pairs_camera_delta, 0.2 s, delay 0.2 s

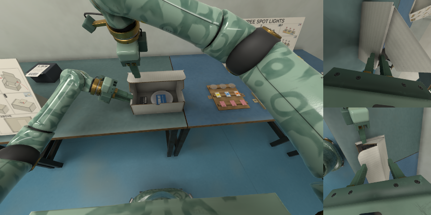R -84 -143 379, -1 27 96, -7 -96 27, 60. L -150 -43 517, 83 29 47, 55 -53 -65, 16. Base. Camera 467, 0 -60 -80

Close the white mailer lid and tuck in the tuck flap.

R: position x=-6 y=+28 z=+39 rotation rx=+0.3 ry=-0.5 rz=-0.2 | L: position x=+1 y=+2 z=+4 rotation rx=+0.0 ry=-0.5 rz=+0.4 grip=-2 | base forward=+0 left=+0 turn_left=+0.0
